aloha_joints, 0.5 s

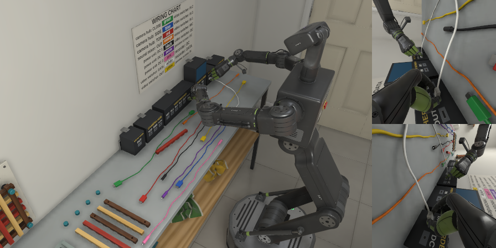R joints 62 53 -68 50 134 -52 -140, 638 -401 894, 75 1 -66, -3 100 -3, 2, tips 19 36 123, 20 61 125, 7 45 62, -10 44 56, -22 42 51. L joints 74 2 -92 57 68 -24 -50, 640 -130 893, 73 -6 -68, 10 99 3, 3, tips 17 -34 124, 16 -59 126, 7 -45 63, -10 -43 56, -22 -42 51. Torso joints 429. Base. Camera -135 1199 1911, 41 -67 -62, -86 -51 -1
[1.291, 0.041, -1.606, 0.992, 1.191, -0.414, -0.875, 0.03, 0.017, -0.034, 0.124, 0.016, -0.059, 0.126, 0.007, -0.045, 0.063, -0.010, -0.043, 0.056, -0.022, -0.042, 0.051, 1.085, 0.925, -1.192, 0.877, 2.343, -0.902, -2.447, 0.02, 0.019, 0.036, 0.123, 0.020, 0.061, 0.125, 0.007, 0.045, 0.062, -0.010, 0.044, 0.056, -0.022, 0.042, 0.051, 0.429, 0.000, 0.000, 0.000]

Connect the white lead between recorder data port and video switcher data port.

[1.290, 0.036, -1.606, 0.972, 1.200, -0.408, -0.893, 0.00, 0.014, -0.060, 0.113, 0.022, -0.030, 0.112, 0.007, -0.045, 0.063, -0.010, -0.043, 0.056, -0.021, -0.042, 0.051, 1.086, 0.916, -1.186, 0.863, 2.340, -0.897, -2.455, 0.00, 0.018, 0.060, 0.113, 0.020, 0.036, 0.114, 0.006, 0.045, 0.062, -0.010, 0.044, 0.056, -0.021, 0.042, 0.051, 0.429, 0.000, 0.000, 0.000]
